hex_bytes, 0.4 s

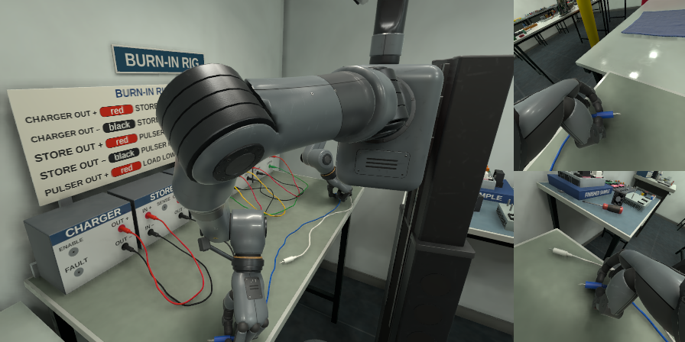R 340 487 1047, -3 94 35, 95 13 -27, 0, tips 17 34 107, 25 56 108, 6 44 64, -13 41 57. L -54 486 392, -35 93 -3, -43 -13 89, 0, tips 16 -34 107, 25 -55 109, 6 -44 64, -13 -41 57. Base. Camera 495, 0 33 94, 100 0 0

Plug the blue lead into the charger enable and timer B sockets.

81A74666F8537DB7AEFFF8008008007F37F37FA8008008007FE81A7F08A48606C27C97F1823FFF8047E27FB80080F7F98008008007FE7E57EE800800800
